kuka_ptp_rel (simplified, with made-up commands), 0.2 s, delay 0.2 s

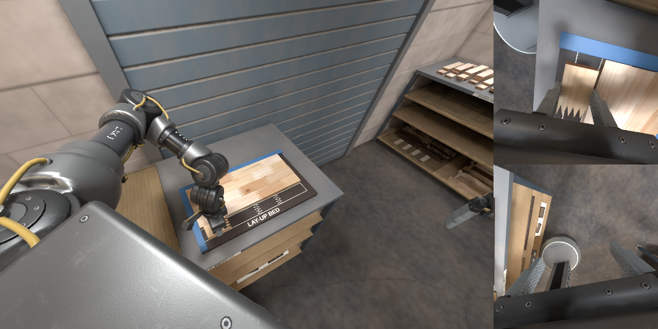R joints 120 42 -122 108 -73 18 152, 506 -330 339, 0 0 -100, 0 -100 0, 110. L joints 77 42 -120 128 -64 -31 139, 326 276 79, 0 0 -100, 55 84 0, 47. Torso joints 906. Base. Head 29 49. Camera 119 38 749, 58 32 -75, 48 -88 0

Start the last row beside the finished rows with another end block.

R: PTP_REL {A1 0.01, A2 -0.04, A3 0.03, A4 0.06, A5 -0.01, A6 -0.01, A7 0.10}
L: PTP_REL {A1 -2.16, A2 0.22, A3 -0.03, A4 -1.81, A5 1.55, A6 -1.30, A7 -2.39}
L: GRIP(32.8)
